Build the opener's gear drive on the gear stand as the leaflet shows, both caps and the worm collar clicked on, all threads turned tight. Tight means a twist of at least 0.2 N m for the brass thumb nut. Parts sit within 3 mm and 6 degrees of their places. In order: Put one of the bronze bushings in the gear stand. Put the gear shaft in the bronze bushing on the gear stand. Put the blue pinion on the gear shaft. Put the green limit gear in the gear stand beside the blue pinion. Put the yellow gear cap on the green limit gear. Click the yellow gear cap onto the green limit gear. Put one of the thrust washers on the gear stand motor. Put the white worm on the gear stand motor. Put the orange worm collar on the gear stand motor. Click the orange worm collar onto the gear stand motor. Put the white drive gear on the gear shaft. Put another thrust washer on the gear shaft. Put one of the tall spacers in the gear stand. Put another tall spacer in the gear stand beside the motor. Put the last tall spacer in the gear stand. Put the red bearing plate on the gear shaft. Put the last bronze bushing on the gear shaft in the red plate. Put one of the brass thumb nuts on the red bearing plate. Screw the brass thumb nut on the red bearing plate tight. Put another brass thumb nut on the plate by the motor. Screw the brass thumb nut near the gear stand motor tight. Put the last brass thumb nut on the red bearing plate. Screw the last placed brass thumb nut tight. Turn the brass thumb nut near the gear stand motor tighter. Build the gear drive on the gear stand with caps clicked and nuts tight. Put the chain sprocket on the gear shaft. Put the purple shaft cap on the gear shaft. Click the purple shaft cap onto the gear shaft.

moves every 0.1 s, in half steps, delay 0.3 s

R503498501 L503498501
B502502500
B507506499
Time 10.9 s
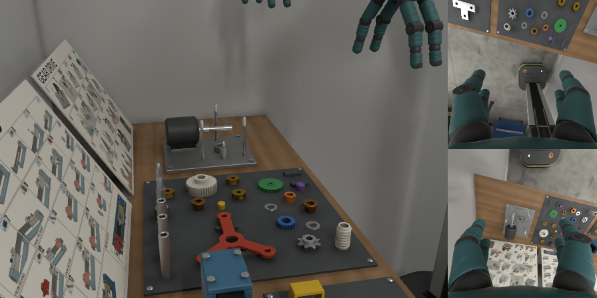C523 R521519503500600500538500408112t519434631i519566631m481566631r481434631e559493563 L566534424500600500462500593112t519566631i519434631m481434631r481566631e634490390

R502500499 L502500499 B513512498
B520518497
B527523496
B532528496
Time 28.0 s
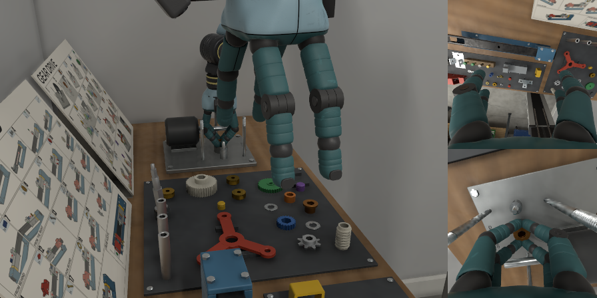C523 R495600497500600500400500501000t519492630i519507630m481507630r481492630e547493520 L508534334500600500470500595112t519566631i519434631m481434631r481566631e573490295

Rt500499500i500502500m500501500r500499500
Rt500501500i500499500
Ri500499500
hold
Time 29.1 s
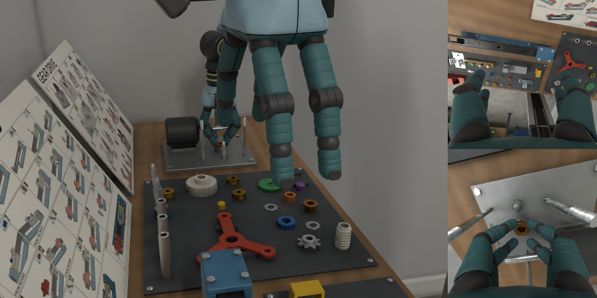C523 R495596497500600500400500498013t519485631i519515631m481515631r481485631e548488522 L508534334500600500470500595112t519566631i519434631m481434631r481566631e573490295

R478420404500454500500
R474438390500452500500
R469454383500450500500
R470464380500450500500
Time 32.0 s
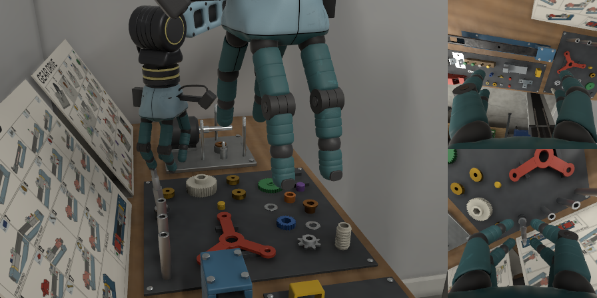C523 R473578421499600500473500404026t519479631i519521631m481521631r481479631e521510480 L508534333500600500470500595112t519566631i519434631m481434631r481566631e573490295

R500490507500454500500
R497492507500454500500
R497496507500454500500
R494500506500454500500
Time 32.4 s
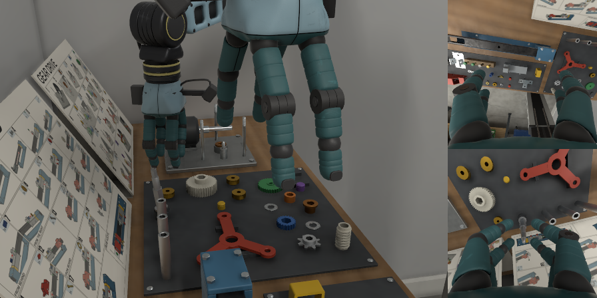C523 R473576423500600500501500400027t519479631i519522631m481522631r481478631e521509482 L508534333500600500470500595112t519566631i519434631m481434631r481566631e573490295

R494502506500454500500e492488496
R493502507500456500500
R493504507501456502500
R496506508501456502500
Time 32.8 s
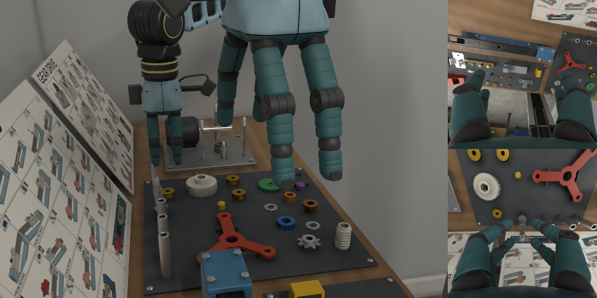C523 R472576423500600500525500403027t519479631i519522631m481522631r481478631e520507482 L508534333500600500470500595112t519566631i519434631m481434631r481566631e573490295

R497506507500456500500
R499506506500458500500
R499506506500464500500
R499506503500472500500
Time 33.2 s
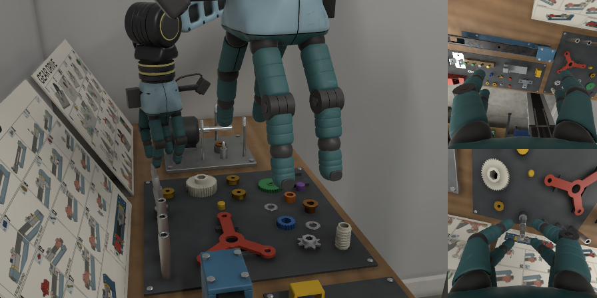C523 R471577425500600500549500413027t519479631i519522631m481522631r481478631e520506482 L508534333500600500470500595112t519566631i519434631m481434631r481566631e573490295

R499506503500480500500
R501504502500488500500
hold
hold
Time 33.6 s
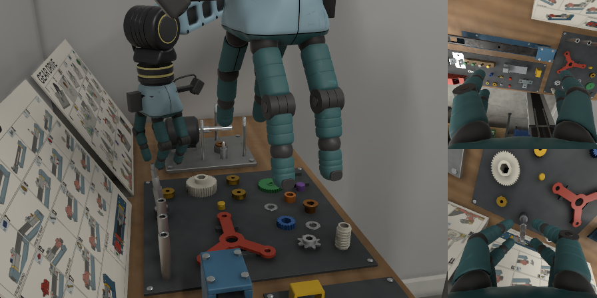C523 R470579425500600500564500423027t519479631i519522631m481522631r481478631e519506482 L508534333500600500470500595112t519566631i519434631m481434631r481566631e573490295

hold
R506514501
R508530502500504500500
R511546502500506500500
R511556502501506502500
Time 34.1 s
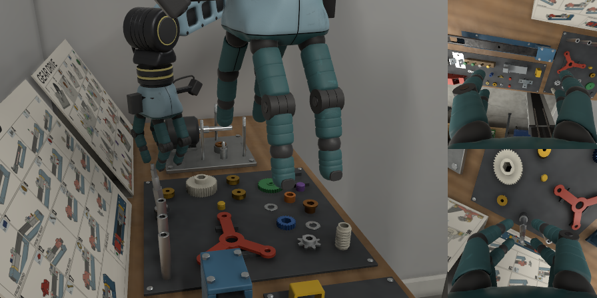C523 R470579425500600500566500425027t519479631i519522631m481522631r481478631e520506482 L508534333500600500470500595112t519566631i519434631m481434631r481566631e573490295

R510560500
R506556501
R504546502498502501500
R503534501
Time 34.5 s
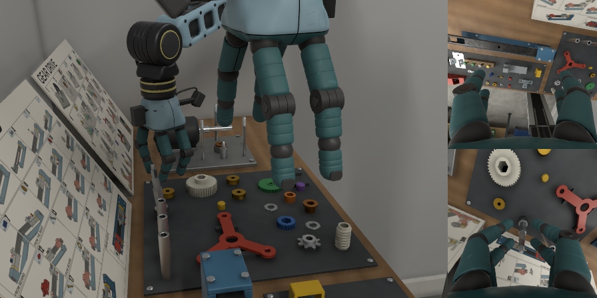C523 R471587426500600500564500423027t519479631i519522631m481522631r481478631e521510480 L508534333500600500470500595112t519566631i519434631m481434631r481566631e573490295

R503520501
R503510501
hold
hold
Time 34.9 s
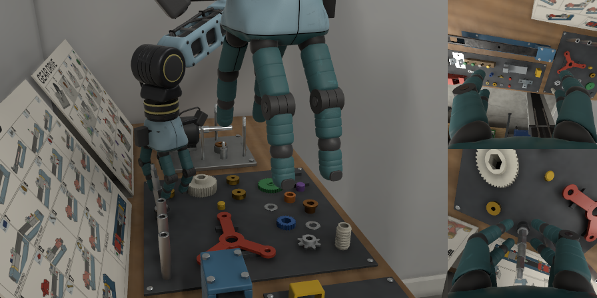C523 R472595426500600500563500422027t519479631i519522631m481522631r481478631e522512477 L508534333500600500470500595112t519566631i519434631m481434631r481566631e573490295

hold
Rt500503500i500497500m500492500r500508500
Rm500491501r500509501
Ri500497500m500491501r500509501
Rm500491500r500509500
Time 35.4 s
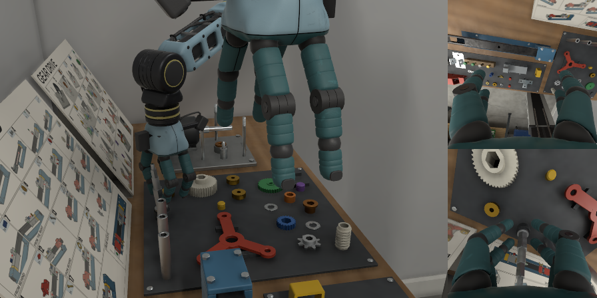C523 R472596426500600500563500422027t519479631i519522631m481521631r481478631e522513477 L508534333500600500470500595112t519566631i519434631m481434631r481566631e573490295

R503498501m500489499r500511498
Rm500488498r500513497
Rm500487497
hold
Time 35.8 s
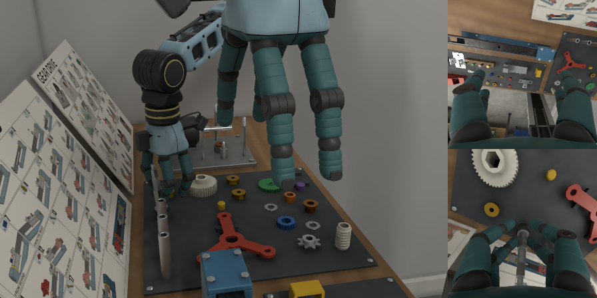C523 R472596426499600500563500422021t519481631i519519631m481514633r481486633e522512477 L508534333500600500470500595112t519566631i519434631m481434631r481566631e573490295

hold
R504478502
R507458507500502500500
R522446533500512500500
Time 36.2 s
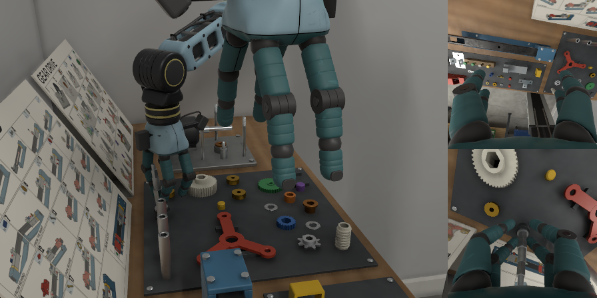C523 R472595426499600500563500422021t519481631i519519631m481513634r481486634e522512477 L508534333500600500470500595112t519566631i519434631m481434631r481566631e573490295

R544450565500522500500
R564458592502532499500
R574466607500540500500e545462612
R576470613499546498500e551452611
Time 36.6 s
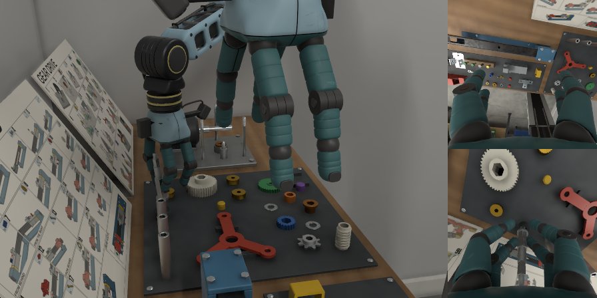C523 R475589430499600500558500419021t519481631i519518631m481514634r481486634e523510486 L508534333500600500470500595112t519566631i519434631m481434631r481566631e573490295

R573474612501548497500
R568474611501550497500
R561474611501550497500
R551474615501550497500
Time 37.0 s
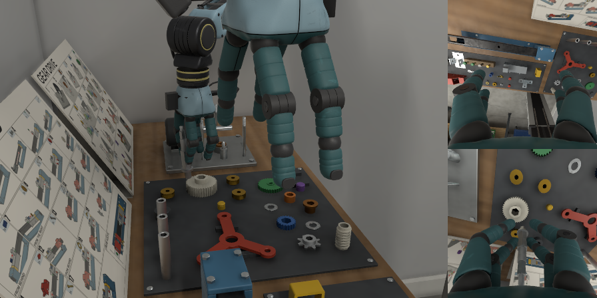C523 R487583448498600500537500407021t519481631i519518631m481514634r481486634e532502505 L508534334500600500470500595112t519566631i519434631m481434631r481566631e573490295

R542474616499550498500
R533472620499550498500
R525474623499548498500
R519480627502548499500
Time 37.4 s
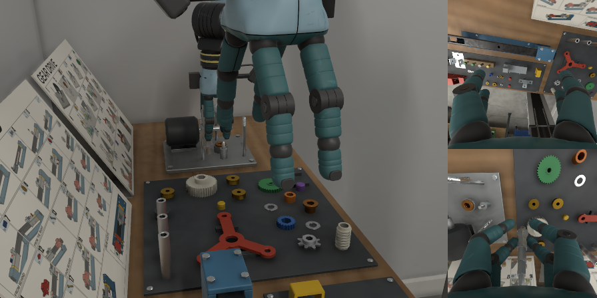C523 R495579466499600500509500400021t519481631i519518631m481514634r481486634e542491518 L508534334500600500470500595112t519566631i519434631m481434631r481566631e573490295

R515494625502546499500
R510520597502540499500
R508546562500532500500
R505554528500522500500
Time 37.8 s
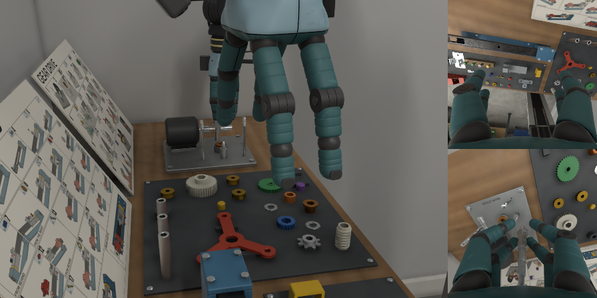C523 R499577490500600500478500402021t519481631i519518631m481514634r481486634e551478524 L508534334500600500470500595112t519566631i519434631m481434631r481566631e573490295

R504546509
R503528501501506502500
hold
hold
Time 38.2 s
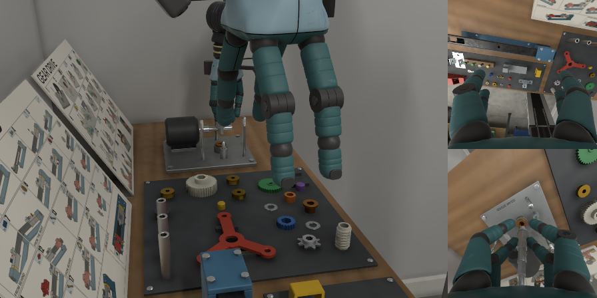C523 R500584495500600499467499406021t519481631i519518631m481514634r481486634e551480524 L508534334500600500470500595112t519566631i519434631m481434631r481566631e573490295

hold
hold
hold
hold
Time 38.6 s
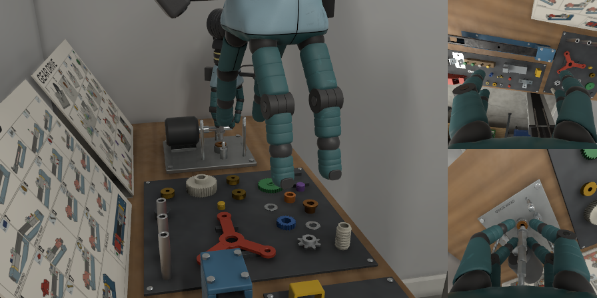C523 R500586495499600500466500406021t519481631i519518631m481514634r481486634e551481524 L508534334500600500470500595112t519566631i519434631m481434631r481566631e573490295

hold
hold
R502496499
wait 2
R503502498503500505500
R505508497506500508500
R506514498507500510500
R505518497
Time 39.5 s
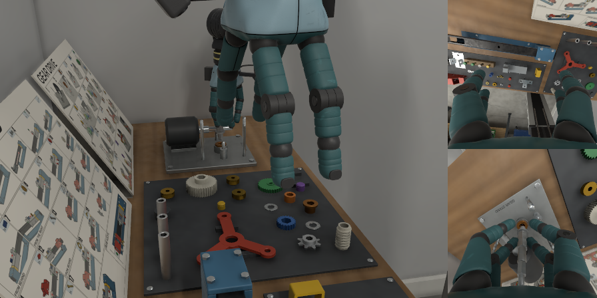C523 R499586495499600500465500406021t519481631i519518631m481514634r481486634e551481524 L508534334500600500470500595112t519566631i519434631m481434631r481566631e573490295

R504522499
R503524501
R503524501
R503522501
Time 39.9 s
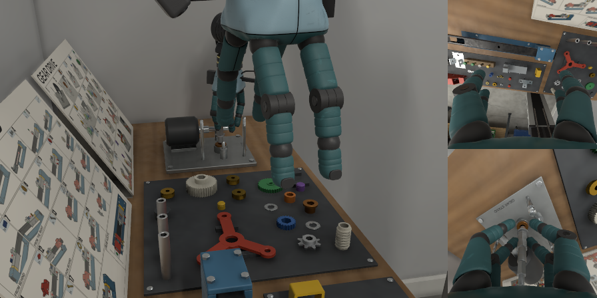C523 R500589495495600503465501406021t519481631i519518631m481514634r481486634e550482524 L508534334500600500470500595112t519566631i519434631m481434631r481566631e573490295

R502514499
hold
hold
hold
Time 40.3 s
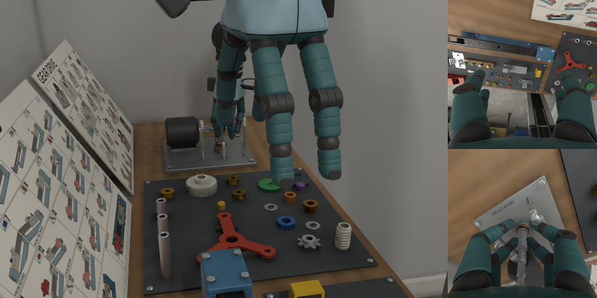C523 R500594496495600503466501406021t519481631i519518631m481514634r481486634e549485523 L508534334500600500470500595112t519566631i519434631m481434631r481566631e573490295

hold
Rm500494498r500506498
Rm500501500r500499500
R503500501t500498500i500502500m500502500r500498500
Rt500495500i500505500m500504500r500496500
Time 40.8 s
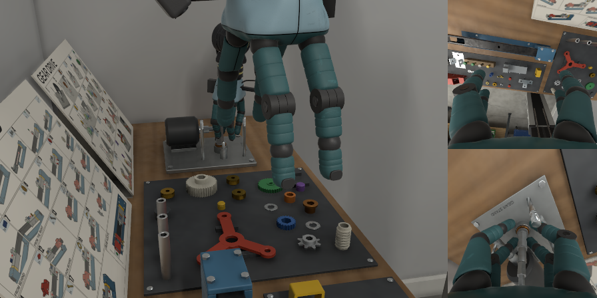C523 R500594495495600503466501406021t519481631i519518631m481514634r481486634e549485523 L508534334500600500470500595112t519566631i519434631m481434631r481566631e573490295

Rt500497500i500503500m500504499r500496499
Rt500501500i500499500
Rt500502500m500507498r500493498
Rt500502500i500498500m500504498r500496498
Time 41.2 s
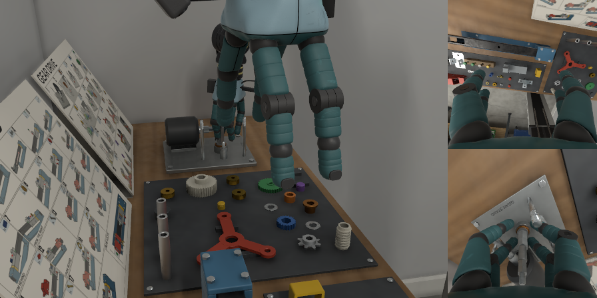C523 R500594496495600503466501406027t519478631i519522631m481517634r481483634e549485523 L508534334500600500470500595112t519566631i519434631m481434631r481566631e573490295

Rm500502498r500499498
Rm500499499
Rm500498499
Rr500501500
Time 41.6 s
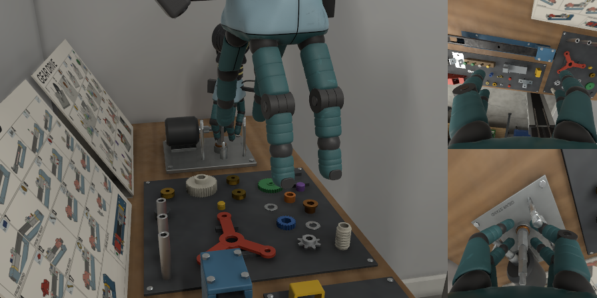C523 R500594496495600503465501406023t519480631i519519631m481521632r481479631e549485523 L508534334500600500470500595112t519566631i519434631m481434631r481566631e573490295

Rr500501500
hold
R502494499t500494500i500506500m500505500r500495500
R502476499500504500500t500491500i500510500m500509500r500491500
R502450496500508500500i500509500
R503422491500516500500t500495500
R508404480499524498500
R520410448499532498500
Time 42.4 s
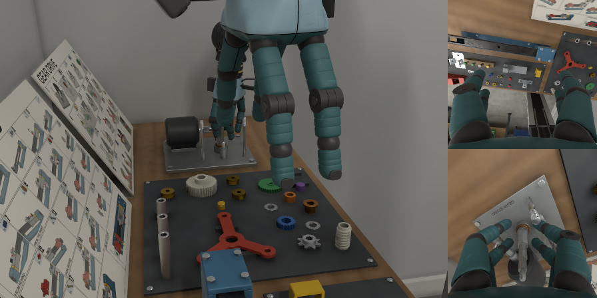C523 R500589495495600503463501407039t519472631i519528631m481528631r481472631e550483523 L508534334500600500470500595112t519566631i519434631m481434631r481566631e573490295

R530428412498536497500
R538458385498542497500
R542484370498544497500
R545502366498546497500
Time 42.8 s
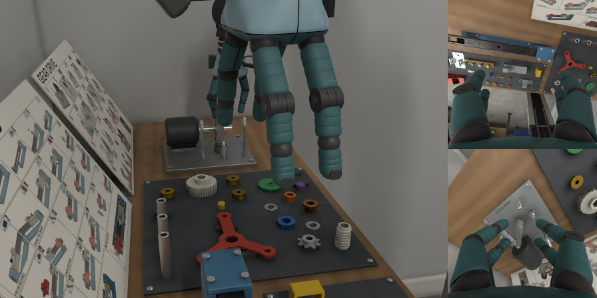C523 R502576488496600503449501414042t519471631i519529631m481529631r481471631e553476525 L508534334500600500470500595112t519566631i519434631m481434631r481566631e573490295

R545514366496546498500
R545522366496546498500e451586456
R545528366497546499500e449590445
R545534366496544501500
